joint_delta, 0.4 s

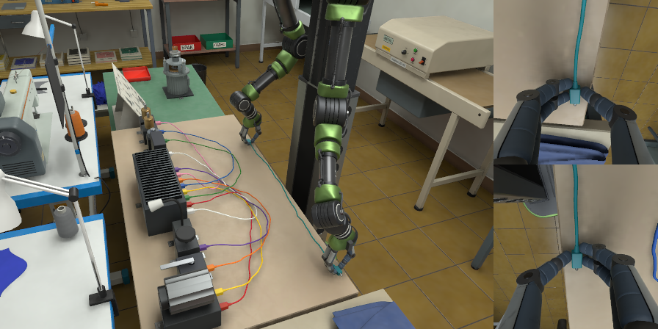R joints 3 -35 92 -2 -96 5, 94 -235 818, 1 -8 -100, 100 -9 2, 11, tips 0 -14 146, 12 14 147, -12 15 147. L joints 54 4 61 -36 -83 -52, 233 546 818, 4 8 -100, -98 17 -3, 12, tips 0 15 146, 12 -13 147, -12 -15 147. Torso joints 845. Base. Camera 915 1071 1768, -43 -69 -58, -86 50 4

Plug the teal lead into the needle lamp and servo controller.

R500501498500504501489t500510496i500494498m500492497 L500500497501503501488t500495499i500503499m500504499 T499 B500500500
